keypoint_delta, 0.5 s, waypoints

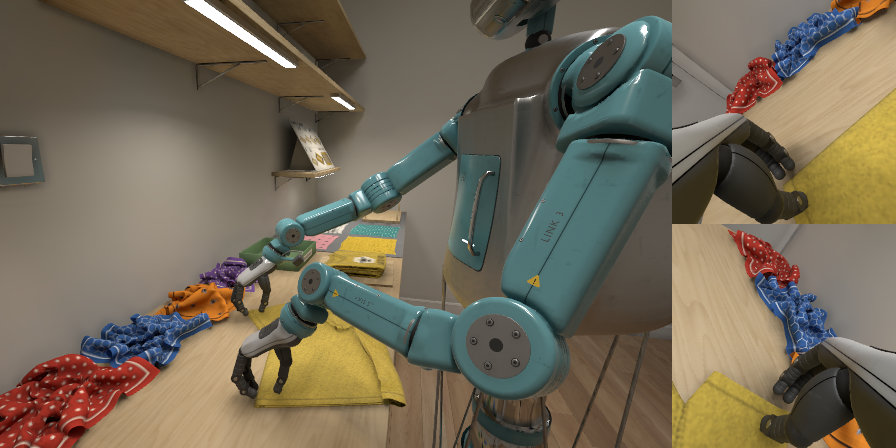R -212 413 805, 0 100 0, -93 0 -36, 26, tips 15 27 125, 21 67 125, 4 68 125. L -120 412 513, 0 100 0, 100 0 4, 26, tips 15 -26 125, 21 -68 126, 4 -67 125. Base. Camera 1220, 0 22 98, 100 -1 0

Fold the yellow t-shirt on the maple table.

R501510500495501499504500502t500500500i500500500m500500500 L501511500495499501504499501t500499499i500500500m500500500
